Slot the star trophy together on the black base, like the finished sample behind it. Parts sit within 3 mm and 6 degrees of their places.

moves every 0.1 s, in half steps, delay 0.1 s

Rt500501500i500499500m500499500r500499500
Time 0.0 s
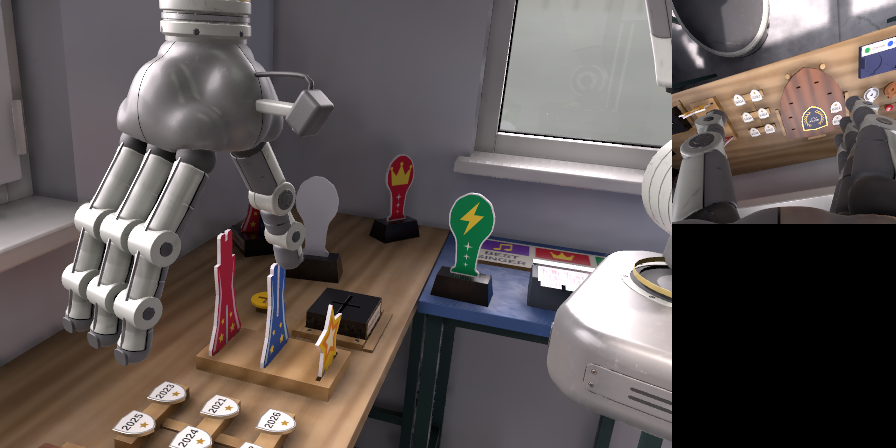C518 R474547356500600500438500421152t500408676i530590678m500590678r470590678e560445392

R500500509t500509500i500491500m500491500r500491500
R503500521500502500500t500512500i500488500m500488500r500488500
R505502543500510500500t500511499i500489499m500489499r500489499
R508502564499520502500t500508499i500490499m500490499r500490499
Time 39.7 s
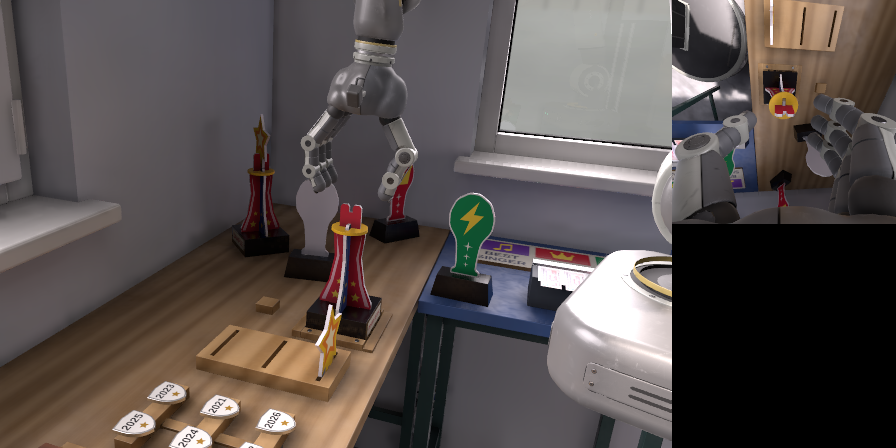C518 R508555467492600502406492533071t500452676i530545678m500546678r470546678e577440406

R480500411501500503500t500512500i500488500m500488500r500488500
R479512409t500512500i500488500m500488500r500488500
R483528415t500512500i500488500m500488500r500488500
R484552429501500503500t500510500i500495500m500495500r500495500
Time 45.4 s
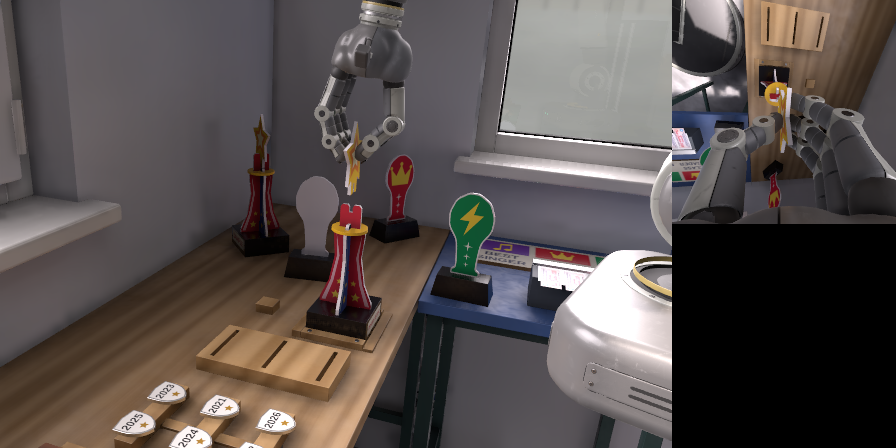C518 R508544471488599504405487529000t500488675i530512678m500511677r470510678e582439404

hold
hold
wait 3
R500502500
R500506500
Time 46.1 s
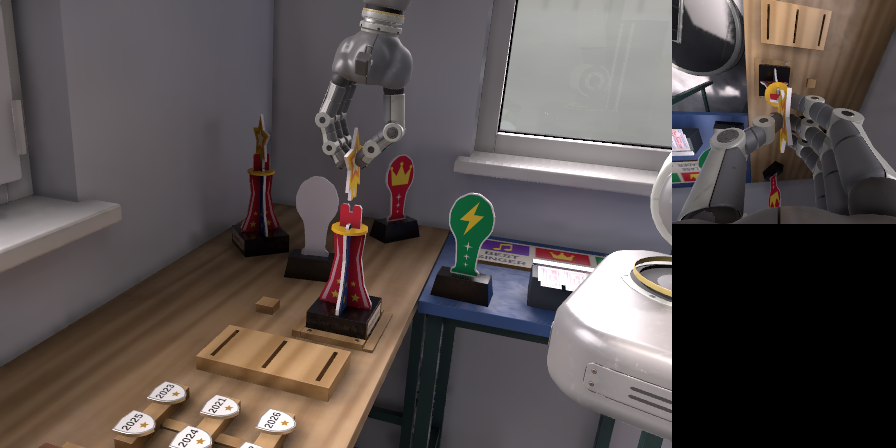C518 R508545471487599504405487529000t500488675i530512678m500511677r470510678e582439404

R500510500
R500510500
R500510500
R500510500
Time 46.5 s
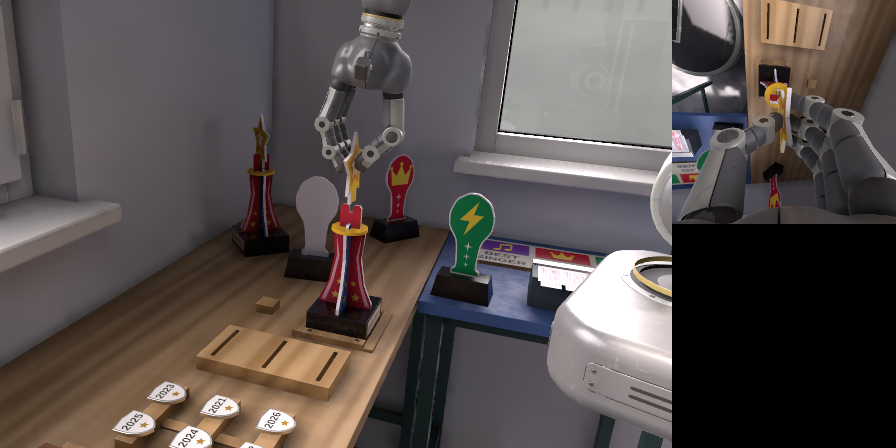C518 R508547471487599504405487529000t500488675i530512678m500511677r470510678e581439404

R500510500
R500510500
R500510500
R500510500
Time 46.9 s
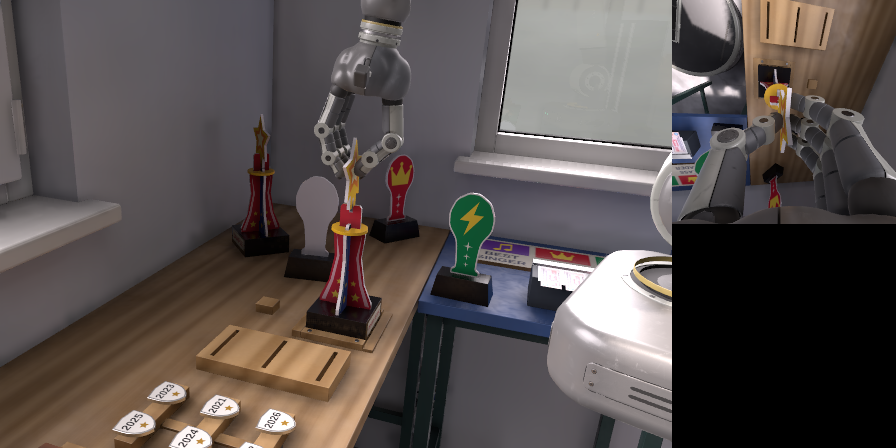C518 R508549471488599504405487529000t500488675i530512678m500511677r470510678e580440405

R500510500
R500510500
R500510500
R500510500
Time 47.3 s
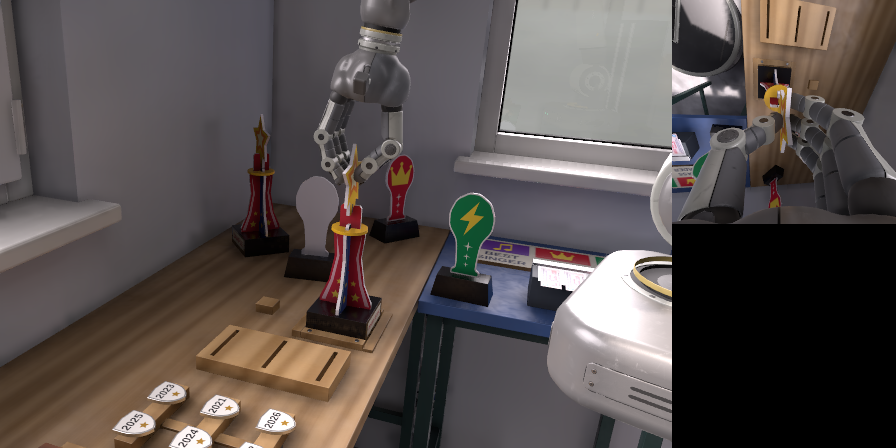C518 R508552471488599504405487529000t500488675i530512678m500511677r470510678e579440405

R500510500
R500510500
R500508500
R503506499
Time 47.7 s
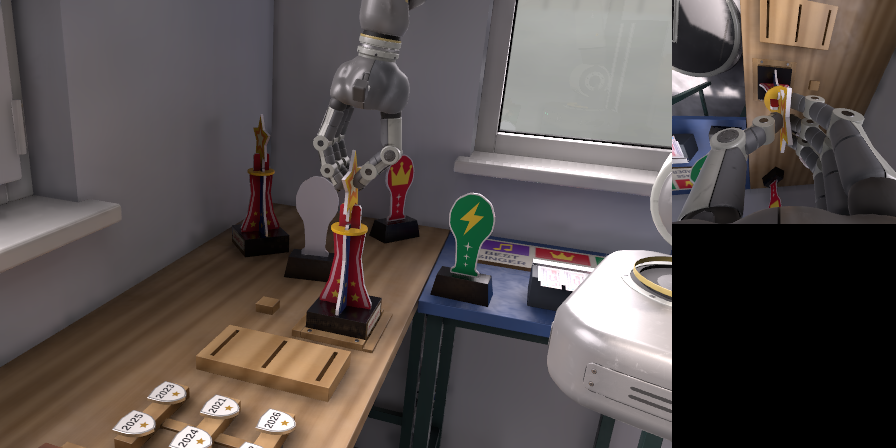C518 R508554471488599504405487529000t500488675i530512678m500511677r470510678e579440406

R503504499
R500502500
hold
hold
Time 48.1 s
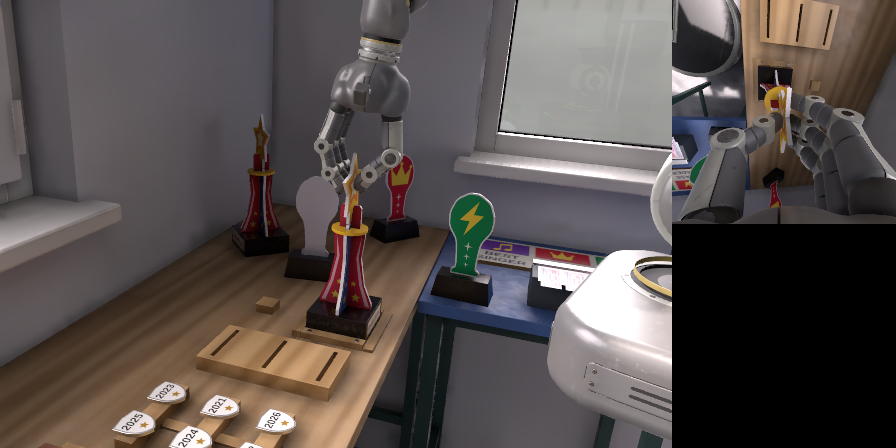C518 R508554471487599504405487529000t500488675i530512678m500511677r470510678e579440406

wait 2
R500500500t500508497i500495498m500496498r500495498
Rt500499500i500499500m500499500r500499500
Rt500499500i500501500m500502500r500502500
Rt500498500i500503500m500503500r500503500
Rt500497500i500504500m500504500r500504500
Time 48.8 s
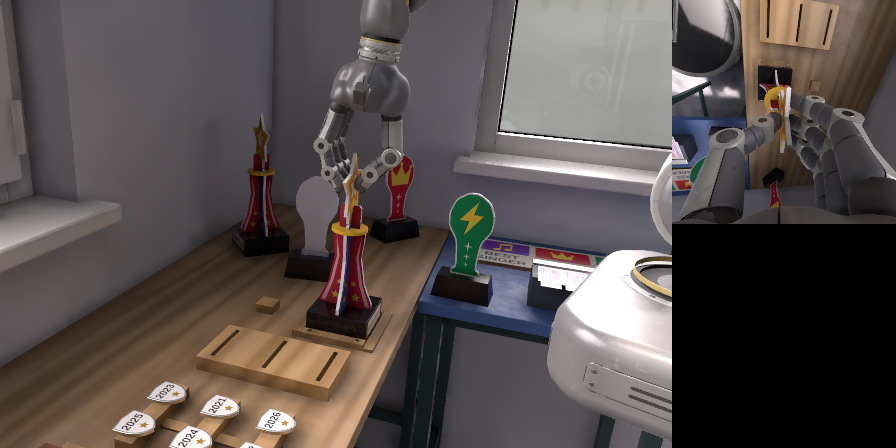C518 R508554470487599504405487529003t500486676i530513678m500513678r470511679e579440406

Rt500492500i500508500m500508500r500510500
Rt500491500i500507500
hold
R500494500t500494500i500503500m500504500r500504500
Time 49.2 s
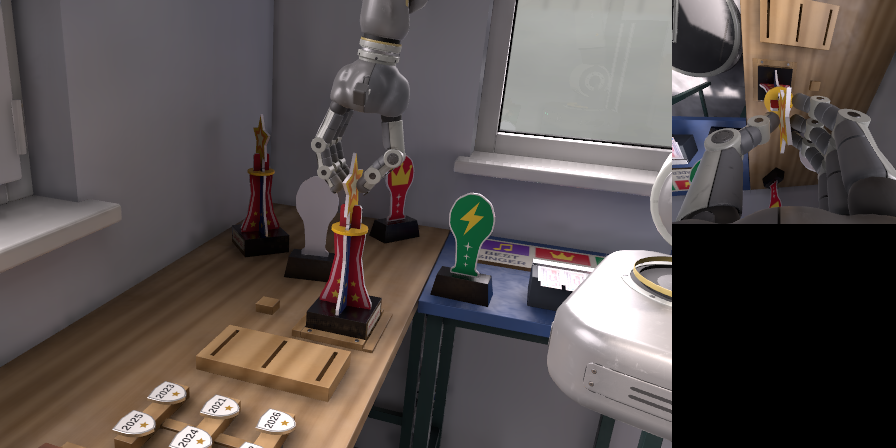C518 R508554470487599504405487529017t500479676i530521678m500520678r470520679e579440406

R500482500t500488500i500511500m500511500r500511499
R500464500t500481500i500518500m500519500r500519499
R500442500t500475500i500523500m500523501r500522500
R499428497t500479500i500520500m500521500r500520500
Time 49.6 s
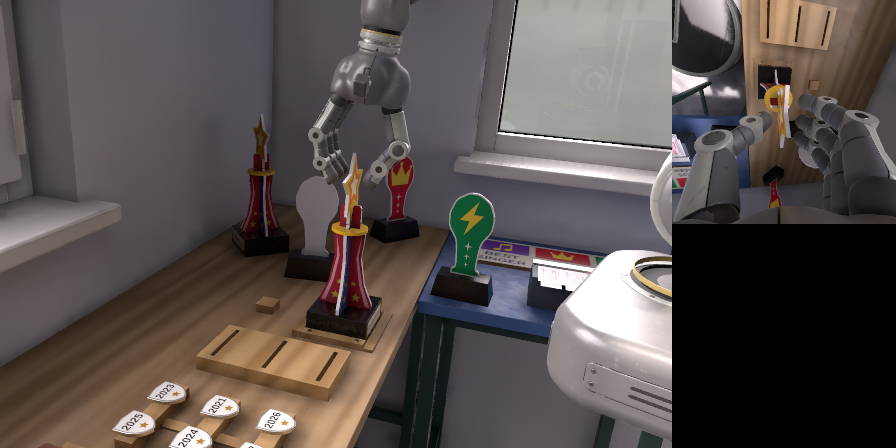C518 R508549470487599504405487529045t500465676i530534678m500534678r470534678e582439404

R498424495m500513500r500513500
R496430487
R488448471
R482464452
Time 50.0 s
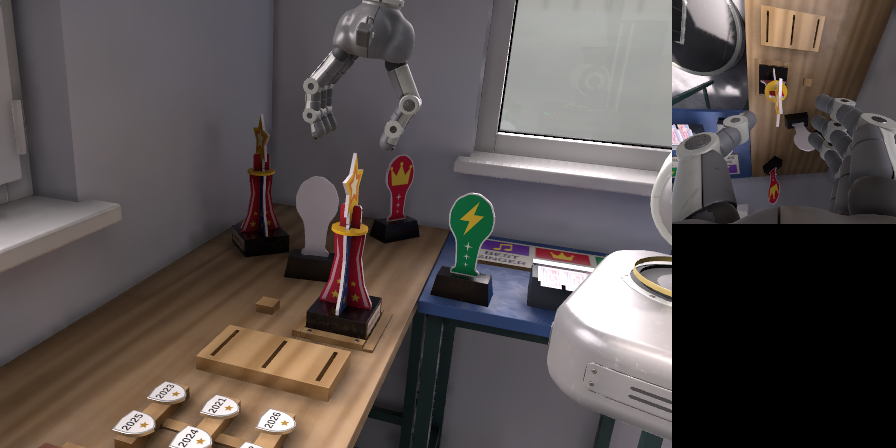C518 R507533468487599504405486529078t500449676i530550678m500550678r470550678e587438400

R475474434
R475482429
R479486440
R485490459
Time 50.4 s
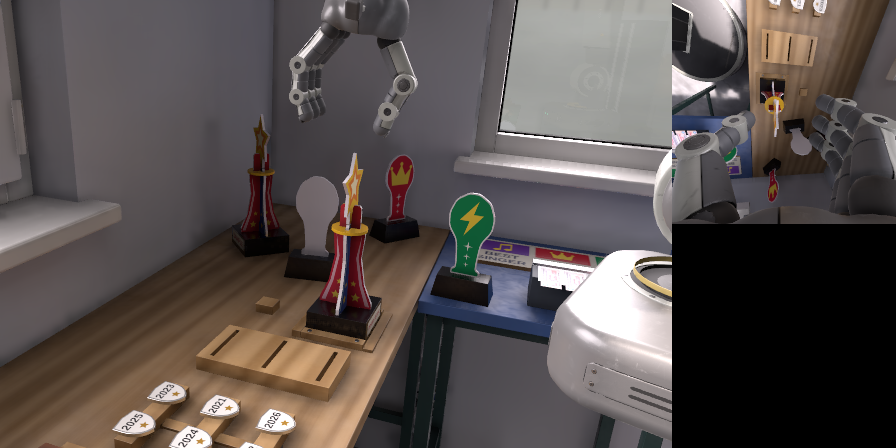C518 R502527454487599504405487529079t500448676i530550678m500550678r470550678e591438396

R491494478
R495498488
hold
hold
